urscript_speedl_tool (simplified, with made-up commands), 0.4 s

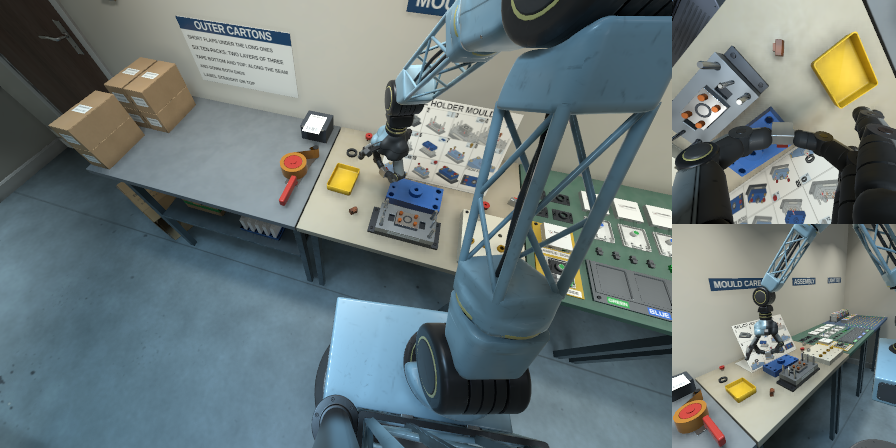R 164 664 612, -2 100 4, -49 -5 87, 22, tips 0 -26 158, 30 98 176, 0 20 160, -30 102 174. Base. Camera 788, 0 86 52, 100 0 0

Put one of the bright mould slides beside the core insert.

speedl(in_tool([0.037, -0.224, 0.059, -0.01, -0.02, 1.24]), a=5)
rq_move(243)
set_thumb([0.000, 0.000, 0.000])
set_index([0.000, 0.000, 0.000])
set_middle([0.000, 0.000, 0.000])
set_ring([0.000, 0.000, 0.000])
set_base([0.000, 0.000, 0.000])
